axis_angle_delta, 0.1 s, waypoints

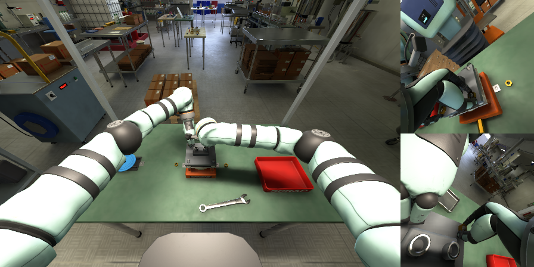R 506 -55 121, 1 -1 -100, 92 -40 1, 6, tips 13 27 105, 13 54 105, 5 37 62. L 507 50 122, 0 0 -100, 95 32 0, 6, tips 13 -25 104, 13 -52 105, 5 -36 62. Base. Head 0 42. Camera 118 0 600, 69 0 -73, 0 -100 0

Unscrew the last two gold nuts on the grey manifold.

right position: 0.0 0.0 0.0; rotation: 0.00 0.05 1.00 12.0; gripper: 0.0; thumb: 0.1 1.5 -0.5; index: 0.2 -1.4 -0.5; middle: 0.0 0.0 -0.3
left position: 0.0 0.0 0.0; rotation: 0.00 0.01 1.00 12.0; gripper: 0.0; thumb: 0.2 -1.4 -0.4; index: 0.3 1.5 -0.5; middle: 0.0 0.0 -0.2
base: 0.1 0.1 0.0
head: -0.4 0.0
